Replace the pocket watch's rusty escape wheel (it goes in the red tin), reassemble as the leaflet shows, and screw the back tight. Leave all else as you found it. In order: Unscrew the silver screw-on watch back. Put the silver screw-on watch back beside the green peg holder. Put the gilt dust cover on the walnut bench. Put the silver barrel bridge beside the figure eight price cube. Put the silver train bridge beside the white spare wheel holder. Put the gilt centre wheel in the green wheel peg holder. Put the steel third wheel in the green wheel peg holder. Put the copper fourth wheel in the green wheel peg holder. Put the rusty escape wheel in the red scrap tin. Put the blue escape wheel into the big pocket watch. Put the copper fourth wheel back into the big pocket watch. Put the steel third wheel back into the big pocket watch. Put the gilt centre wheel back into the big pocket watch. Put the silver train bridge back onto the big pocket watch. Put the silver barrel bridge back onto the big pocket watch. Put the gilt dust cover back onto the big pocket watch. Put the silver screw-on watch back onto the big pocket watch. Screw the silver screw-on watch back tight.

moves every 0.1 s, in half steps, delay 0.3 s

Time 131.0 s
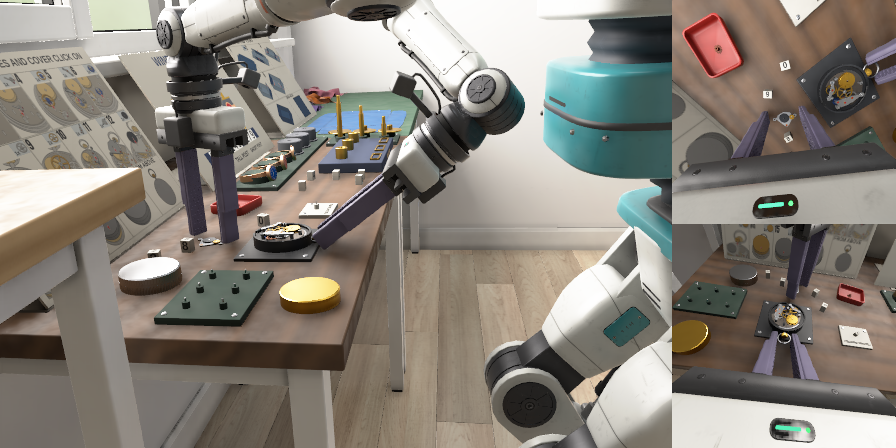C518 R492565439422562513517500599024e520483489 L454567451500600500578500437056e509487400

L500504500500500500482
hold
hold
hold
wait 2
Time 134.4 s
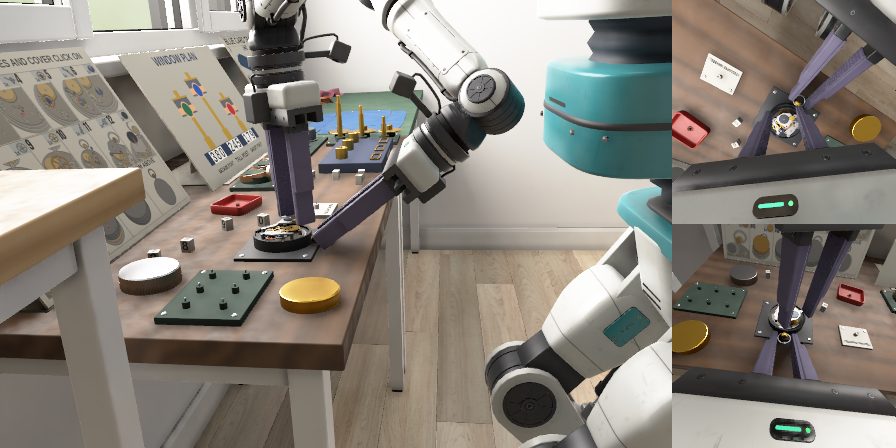C518 R492565439422562513517500599024e520483489 L484560444505600498549496413045e508478377

hold
L500502500
L500504500500500500510
L500504500500500500507
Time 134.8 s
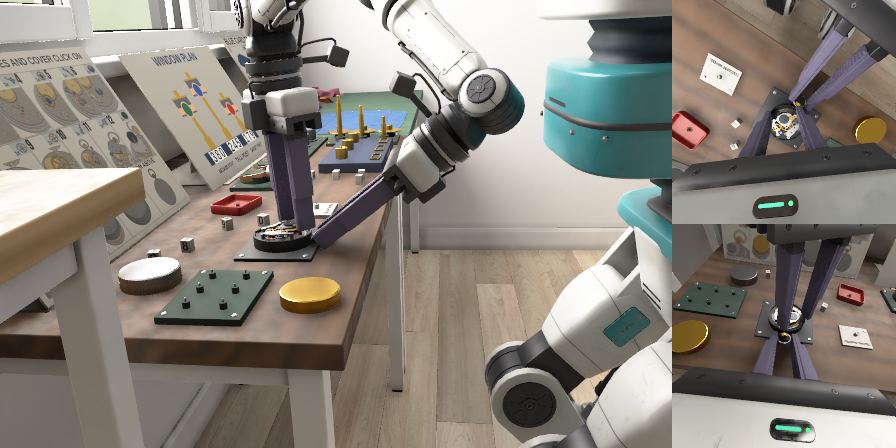C518 R492565439422562513517500599024e520483489 L484561444505600501548498413045e508480375

hold
hold
hold
hold
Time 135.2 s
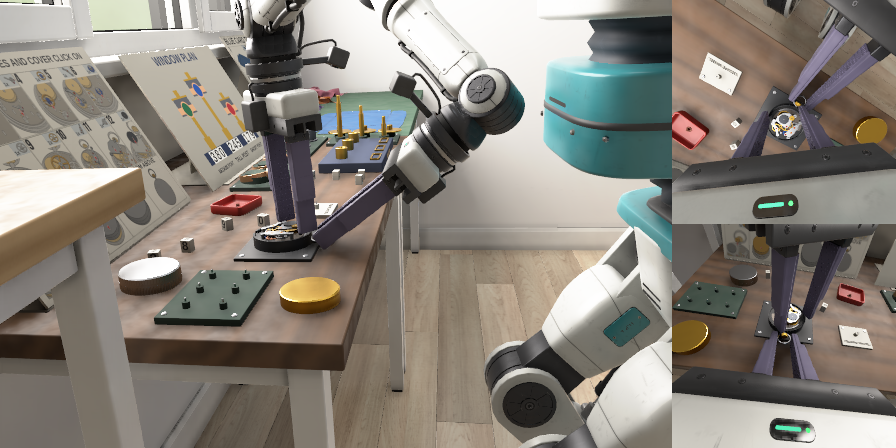C518 R492565439422562513517500599024e520483489 L484562444505600501549498413055e508480375

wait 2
L500492500
L500488500
L500486500
L498490499
L498494499
